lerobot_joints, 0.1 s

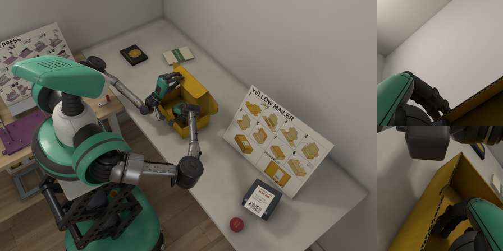R joints 75 36 -81 93 88 -51 -43, 505 -1 818, 16 2 -99, 0 100 2, 27, tips 16 27 124, 23 69 124, 6 70 125, -10 40 65, -22 39 58. L joints 68 39 -97 107 -74 -89 113, 559 73 1019, 100 -1 5, 5 0 -100, 0, tips 15 -39 123, 25 -51 125, 5 -51 125, -10 -43 56, -22 -42 51. Torso joints 221. Base. Camera -42 -839 2061, 35 50 -79, 81 -58 -1
{"right_j1.pos": 75.3, "right_j2.pos": 35.6, "right_j3.pos": -81.0, "right_j4.pos": 93.3, "right_j5.pos": 88.3, "right_j6.pos": -50.6, "right_j7.pos": -43.3, "right_grip.pos": 28, "right_thumb_x.pos": 15.9, "right_thumb_y.pos": 27.5, "right_thumb_z.pos": 123.7, "right_index_x.pos": 23.1, "right_index_y.pos": 68.8, "right_index_z.pos": 124.5, "right_middle_x.pos": 6.4, "right_middle_y.pos": 70.2, "right_middle_z.pos": 125.0, "right_ring_x.pos": -9.8, "right_ring_y.pos": 40.4, "right_ring_z.pos": 64.6, "right_little_x.pos": -21.7, "right_little_y.pos": 39.3, "right_little_z.pos": 58.4, "left_j1.pos": 68.3, "left_j2.pos": 38.8, "left_j3.pos": -96.6, "left_j4.pos": 107.1, "left_j5.pos": -73.8, "left_j6.pos": -88.5, "left_j7.pos": 112.8, "left_grip.pos": 0, "left_thumb_x.pos": 14.6, "left_thumb_y.pos": -38.7, "left_thumb_z.pos": 123.3, "left_index_x.pos": 25.0, "left_index_y.pos": -51.4, "left_index_z.pos": 125.0, "left_middle_x.pos": 5.3, "left_middle_y.pos": -51.5, "left_middle_z.pos": 124.7, "left_ring_x.pos": -10.4, "left_ring_y.pos": -42.5, "left_ring_z.pos": 55.7, "left_little_x.pos": -22.0, "left_little_y.pos": -42.0, "left_little_z.pos": 51.2, "t1.pos": 221.1, "forward.pos": 0.0, "left.pos": 0.0, "turn_left.pos": 0.0}

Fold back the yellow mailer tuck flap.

{"right_j1.pos": 74.6, "right_j2.pos": 35.1, "right_j3.pos": -81.6, "right_j4.pos": 91.7, "right_j5.pos": 88.1, "right_j6.pos": -50.4, "right_j7.pos": -44.4, "right_grip.pos": 32, "right_thumb_x.pos": 15.4, "right_thumb_y.pos": 24.3, "right_thumb_z.pos": 124.5, "right_index_x.pos": 23.7, "right_index_y.pos": 70.0, "right_index_z.pos": 125.3, "right_middle_x.pos": 6.3, "right_middle_y.pos": 70.2, "right_middle_z.pos": 125.0, "right_ring_x.pos": -9.7, "right_ring_y.pos": 40.4, "right_ring_z.pos": 64.2, "right_little_x.pos": -21.5, "right_little_y.pos": 39.3, "right_little_z.pos": 58.5, "left_j1.pos": 67.8, "left_j2.pos": 38.2, "left_j3.pos": -96.7, "left_j4.pos": 105.6, "left_j5.pos": -73.2, "left_j6.pos": -88.2, "left_j7.pos": 113.5, "left_grip.pos": 0, "left_thumb_x.pos": 16.0, "left_thumb_y.pos": -64.3, "left_thumb_z.pos": 111.0, "left_index_x.pos": 21.1, "left_index_y.pos": -40.5, "left_index_z.pos": 120.1, "left_middle_x.pos": 5.2, "left_middle_y.pos": -36.0, "left_middle_z.pos": 115.9, "left_ring_x.pos": -10.7, "left_ring_y.pos": -42.8, "left_ring_z.pos": 55.3, "left_little_x.pos": -21.5, "left_little_y.pos": -41.7, "left_little_z.pos": 51.4, "t1.pos": 220.1, "forward.pos": -0.2, "left.pos": 0.0, "turn_left.pos": 0.0}
